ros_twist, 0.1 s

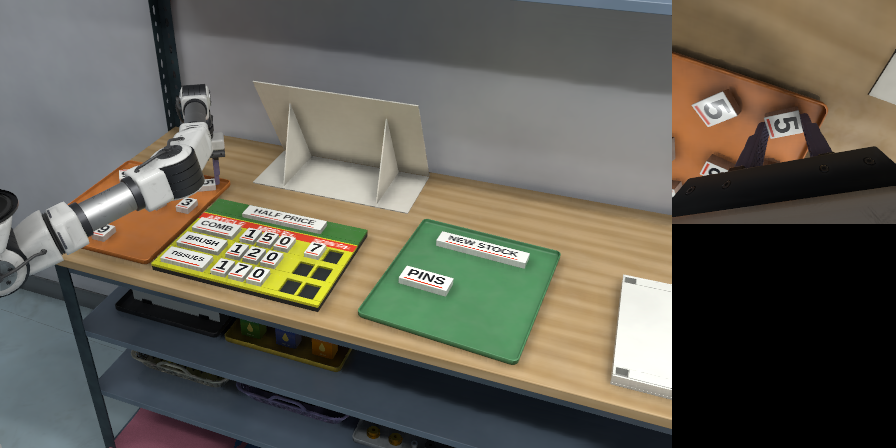R 800 288 907, 1 1 -100, 88 -47 0, 45. Base. Camera 103 -1171 1801, 51 67 -55, 79 -61 -1

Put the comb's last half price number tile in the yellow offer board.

twist: {linear: {x: 0.000, y: 0.000, z: 0.040}, angular: {x: 0.00, y: 0.00, z: 0.00}}
gripper: {position: 0.035}
cmd_vel: {linear: {x: 0.000, y: 0.000}, angular: {z: 0.00}}
